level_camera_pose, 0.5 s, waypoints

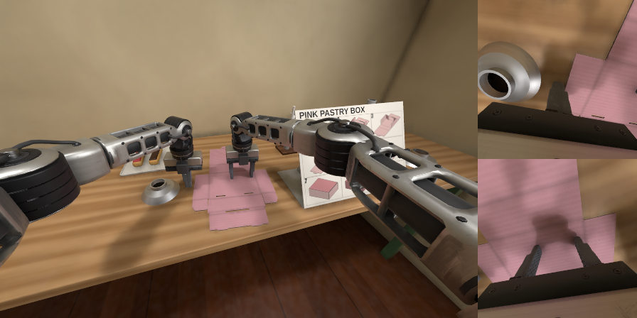R 11 399 486, 0 100 0, 99 0 13, 65. L -179 393 430, -3 100 0, 99 3 12, 0. Base. Camera 414, 0 56 83, 100 0 0
R503600371500600500599500513065 L455598358497600500599503512000 B500500500

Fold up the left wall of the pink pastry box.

R503602371500600500599500513065 L457601358497600500599503512000
